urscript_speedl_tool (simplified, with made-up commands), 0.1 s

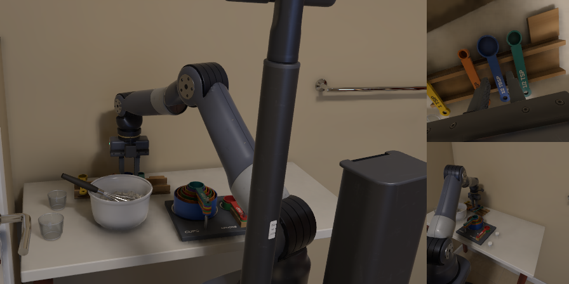R -212 603 1291, 1 100 -1, 96 -1 27, 30. Base. Camera 1491, 2 35 94, 100 -7 0

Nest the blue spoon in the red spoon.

speedl(in_tool([-0.006, 0.000, 0.043, 0.00, 0.00, 0.00]), a=5)
rq_move(185)
set_base([0.000, 0.000, 0.00])
